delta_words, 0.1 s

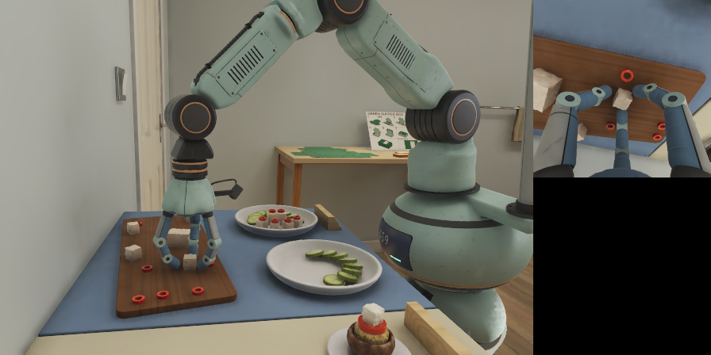R -129 279 620, -1 100 0, 2 0 -100, 36, tips 0 -26 147, 23 13 146, -23 13 146. Base. Camera 309, 1 20 98, 100 -3 0

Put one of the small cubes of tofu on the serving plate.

R right 0 close 7t500505500i496498500m503498500
